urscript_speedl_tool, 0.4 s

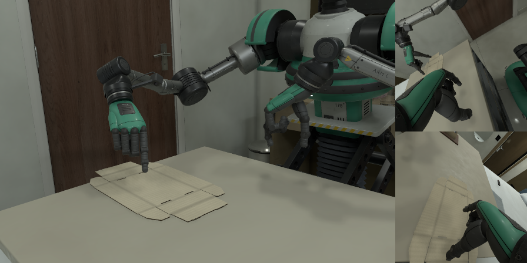R -147 273 804, 1 100 1, 41 1 -91, 72, tips 15 -12 123, 15 106 124, 6 43 75, -10 40 66, -22 39 60. L 195 240 807, 8 99 -7, 86 -10 -49, 41, tips 14 -8 125, 15 -85 125, 6 -43 74, -10 -40 66, -21 -39 59. Base. Camera 319, -1 25 97, 100 3 0

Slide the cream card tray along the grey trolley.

speedl(in_tool([-0.009, 0.008, 0.031, 0.00, 0.01, -0.69]), a=5) # right
rq_move(65) # right
set_thumb([0.000, 0.000, 0.000]) # right
set_index([0.000, 0.000, 0.000]) # right
set_middle([0.000, 0.000, 0.000]) # right
set_ring([0.000, 0.000, 0.000]) # right
set_little([0.000, 0.000, 0.000]) # right
speedl(in_tool([0.027, -0.017, 0.090, -0.04, -0.04, 0.67]), a=5) # left
rq_move(145) # left
set_thumb([0.000, 0.000, 0.000]) # left
set_index([0.000, 0.000, 0.000]) # left
set_middle([0.000, 0.000, 0.000]) # left
set_ring([0.000, 0.000, 0.000]) # left
set_little([0.000, 0.000, 0.000]) # left
set_base([0.000, 0.000, 0.000])
